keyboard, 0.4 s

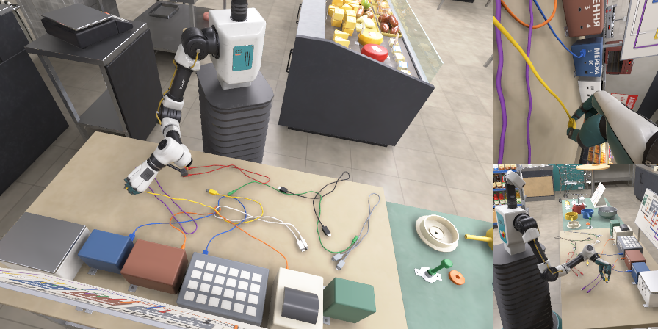R -378 851 596, -69 70 17, -24 0 -97, 4, tips 15 33 125, 17 59 127, 7 45 63, -10 43 56, -22 41 51. Base. Camera 910, 5 75 66, 100 -7 0

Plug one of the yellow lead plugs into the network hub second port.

> a3 r2 s20 q16 x4 thumb 0 3 -1 index 0 -2 -1 ring 0 0 -1
